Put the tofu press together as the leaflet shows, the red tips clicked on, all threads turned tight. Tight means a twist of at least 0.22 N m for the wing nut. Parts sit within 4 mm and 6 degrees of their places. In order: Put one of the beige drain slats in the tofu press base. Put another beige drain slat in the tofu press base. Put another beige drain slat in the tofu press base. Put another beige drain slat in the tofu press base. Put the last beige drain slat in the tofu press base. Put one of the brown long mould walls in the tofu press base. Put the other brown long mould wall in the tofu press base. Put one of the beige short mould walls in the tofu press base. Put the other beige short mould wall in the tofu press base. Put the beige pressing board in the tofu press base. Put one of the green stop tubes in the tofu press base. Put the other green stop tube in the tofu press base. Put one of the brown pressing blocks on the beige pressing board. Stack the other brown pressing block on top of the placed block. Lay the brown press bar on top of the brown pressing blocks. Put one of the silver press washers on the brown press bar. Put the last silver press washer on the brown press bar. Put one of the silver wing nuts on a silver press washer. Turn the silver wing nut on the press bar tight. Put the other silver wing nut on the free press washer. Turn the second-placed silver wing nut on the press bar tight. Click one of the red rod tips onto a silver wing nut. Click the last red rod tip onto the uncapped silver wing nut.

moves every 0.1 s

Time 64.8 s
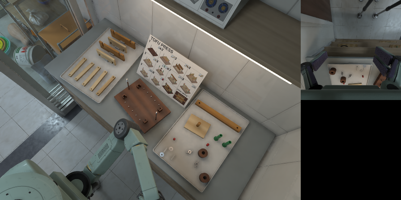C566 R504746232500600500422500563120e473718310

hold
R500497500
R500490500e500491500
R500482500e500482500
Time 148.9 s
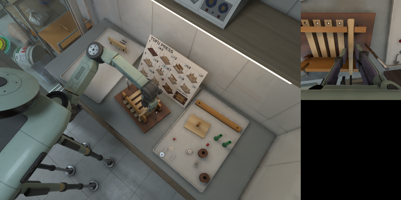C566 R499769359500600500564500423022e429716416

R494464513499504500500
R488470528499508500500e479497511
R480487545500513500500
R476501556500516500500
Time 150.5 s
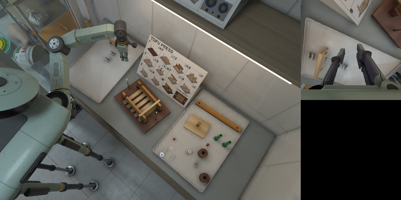C566 R458766450500600499479499402034e372722431

R474505558501517500500
R474505558501517500500
R475505557501517500500
R477505554501516500500
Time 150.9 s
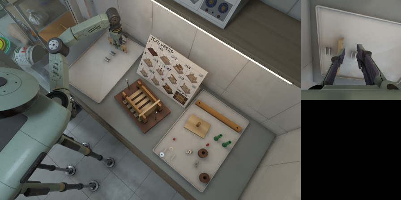C566 R446768475500600499455499411034e369726432

R478506552501515500500
R485508538501511500500
R492513520501506500500
R497513508
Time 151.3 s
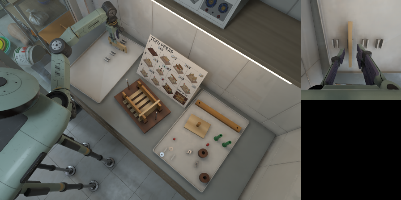C566 R440771488500600499444499417034e372729433

R500507502
hold
hold
R501500500
hold
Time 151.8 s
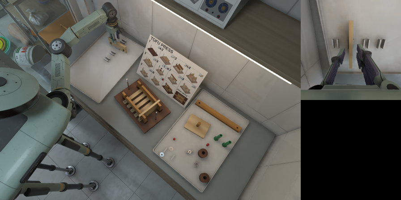C566 R440773489500600499444500417034e371730433

hold
hold
R500506500
R500512500
R500516500
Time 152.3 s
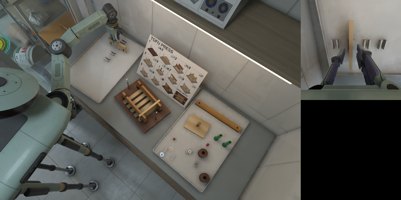C566 R440776489500600499444500417034e371731433

R500516500
R500515500
R500512500
R500507500
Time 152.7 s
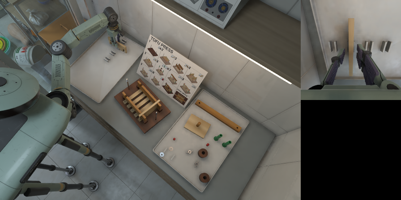C566 R440782489500600499444500417034e370734433

hold
hold
R501500500501500500473
hold
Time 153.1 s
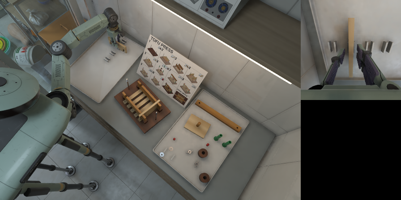C566 R440783489500600500444500417033e370734433

R500500500
hold
hold
hold
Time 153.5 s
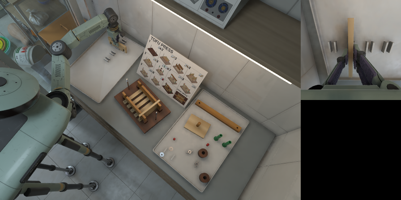C566 R440783489500600500444500417012e370734433

hold
hold
hold
hold
R500490500
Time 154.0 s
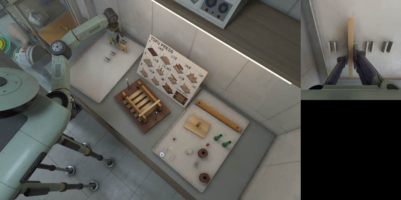C566 R440783489500600500444500417012e370734433

R500479499
R502467492500497500500
R506460483500493500500
R511463468500488500500
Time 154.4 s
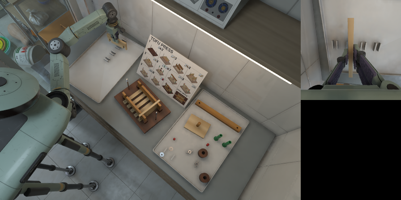C566 R441770485501600501448501415012e370727432

R515471455499484500500
R517477448499482500500
R518479445499480500500
R519480445499479500500
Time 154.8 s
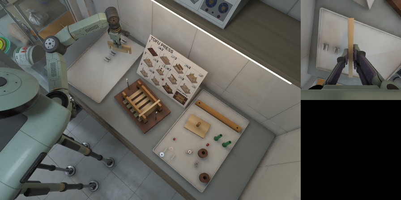C566 R449758461500600501476501403011e367720430

R519480445499479500500
R519480445499480500500
R519480445499480500500
R519480444499480500500
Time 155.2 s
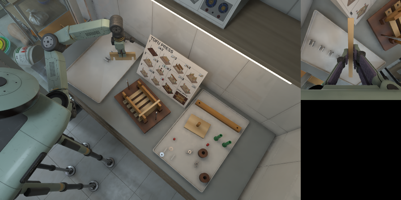C566 R458749437500600501506501400011e370711427

R519480443499479500500
R519480445499480500500e518483493
R519480446499480499500e523490496
R519481445499480499500e528496499
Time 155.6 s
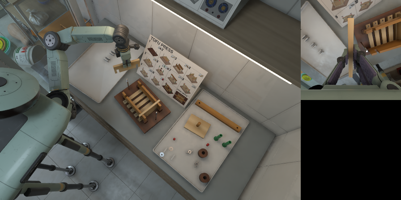C566 R466740413500600501536501407011e378703424

R519484444499480500500e532496498
R518497447499480500500e533501499
R517513449500481500500e530503499
R512529465500487500500e524516506
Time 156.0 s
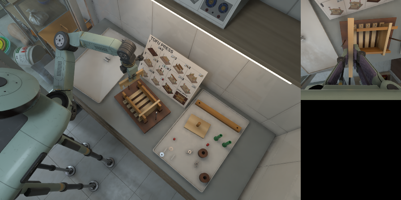C566 R473741391500600502560502420011e391703423

R507538480499493500500e515524511
R503535492e505520510
R501524498499499499500e500511505
R500511500e498506503
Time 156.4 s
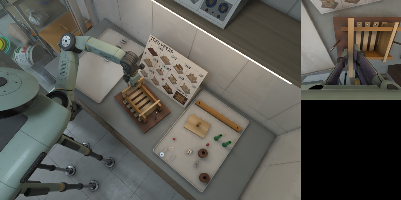C566 R475754388500600500564500423011e395710427

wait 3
R500500500
hold
hold
R500504500
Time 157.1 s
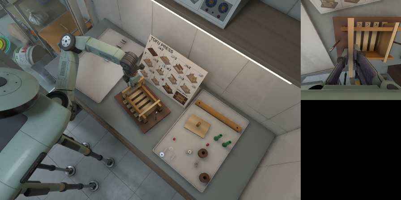C566 R475755388500600500564500423011e395711427

R500509500
R500514501
R500518500
R499517500
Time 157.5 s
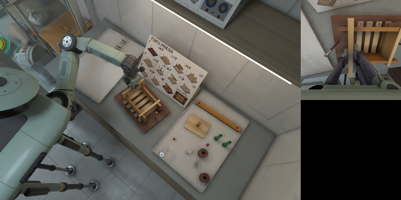C566 R475761388500600500564500423011e395713428

R500513500
R500507500
hold
hold
R500500500
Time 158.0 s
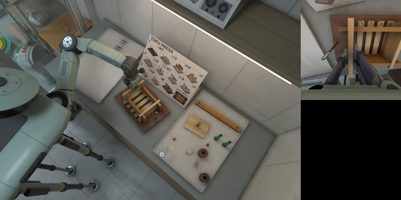C566 R475764388500600500564500423011e395715428

R500502500500500501500
R500505500
R500506500
R500505500
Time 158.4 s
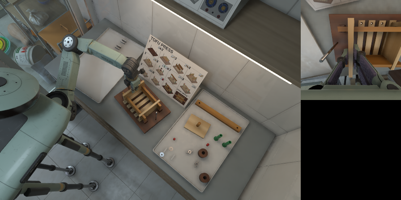C566 R475766388499600500564501423011e395715429

R500505500
R500505500
R500505500
R500505500
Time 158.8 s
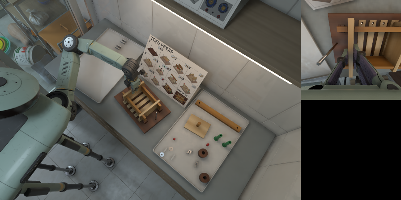C566 R475768388499600500564501423011e395716429

R500506500
R500506500
R500506500
R500505500
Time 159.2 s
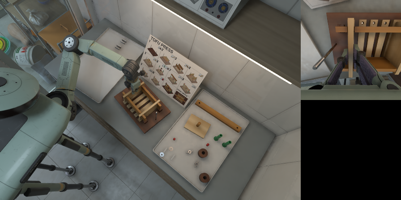C566 R475771388499600500564501423011e395717429

R500505500
R500505500
R500506500
R500505500
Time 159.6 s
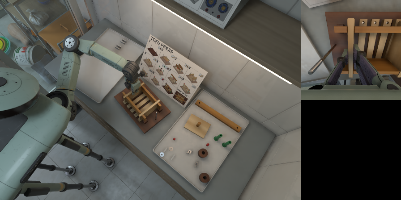C566 R475774388499600500564501423011e395718430

R500503500
hold
hold
R500500500
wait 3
R500500500500500500510
hold
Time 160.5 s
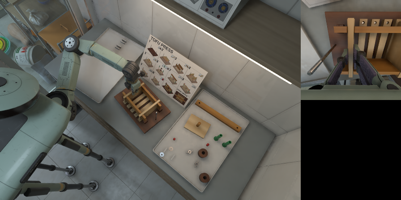C566 R475774388499600500564501423012e395718430

hold
hold
R500498500
R500492500
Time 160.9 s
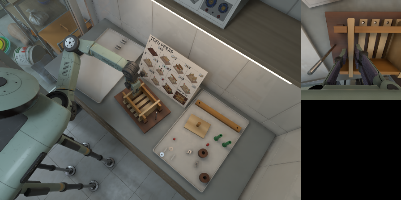C566 R475773388499600500564501423022e395718430

R501484501500500500518
R504474503
R508471506
R515476511
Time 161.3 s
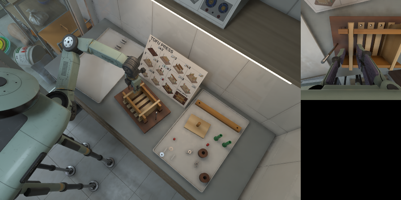C566 R476763389500600500564501423036e396714428

R518484513
R516489511
R510493507500500499500
R505497503
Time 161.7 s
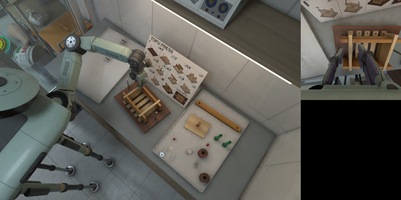C566 R482758394499600500564500423040e400712427

hold
hold
hold
B500499500
B500496499
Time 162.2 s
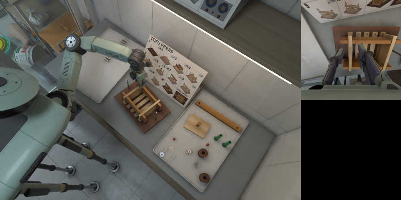C566 R483758394500600500564500423040e400712427

B499491497
B499485494
B498480492
B498475491
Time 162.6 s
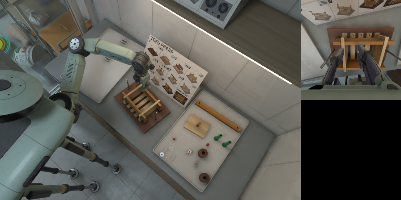C566 R490758389500600500563500422040e407712422

B498471490
B497467489
B497464487
B496461486
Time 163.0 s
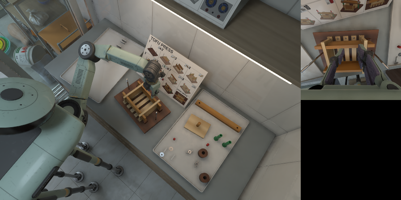C566 R504758376500600500560500420040e423712413

B496459485
B496458485
B497457485
B497458485
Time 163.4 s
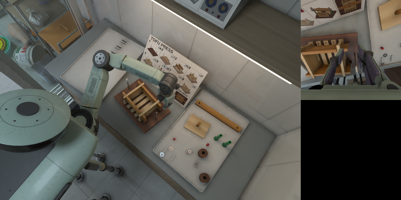C566 R523758359500600500556500417040e443712399

B496460486
B496461486
B497464487
B497466488
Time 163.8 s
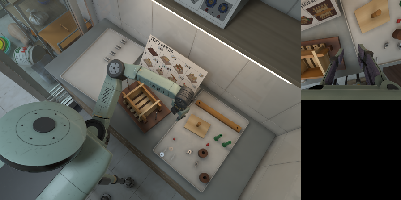C566 R539758341500600500553500415040e462712385

B497470489
B498474491
B499480492
B499484494
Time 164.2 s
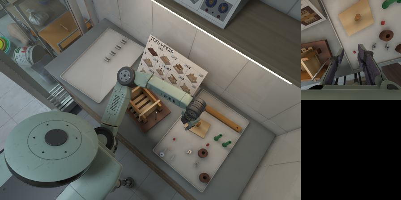C566 R550758330500600500550500413040e474712375

B499489496
B499494498
hold
hold
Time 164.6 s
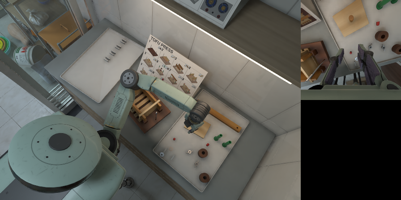C566 R553758326500600500549500413040e477712373

hold
hold
R501501501
R508504504
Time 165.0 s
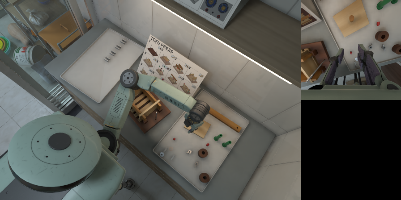C566 R553758326500600500549500413040e477712373

R516509508500501500500
R528515514500502500500
R536520519500502500500
R538522520500502500500
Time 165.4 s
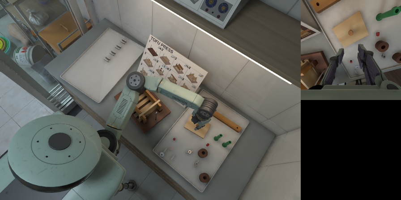C566 R566765333499600499547500412040e484716371

R536522519501503499500
R523521512501502499500
R511518505
R503511501
